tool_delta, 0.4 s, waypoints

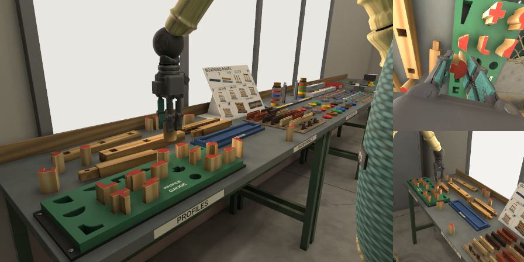R -78 218 783, 0 100 1, 60 1 -80, 31. Base. Camera 354, 0 29 96, 100 -1 0

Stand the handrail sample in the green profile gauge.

R446586506500500480491 B500500500
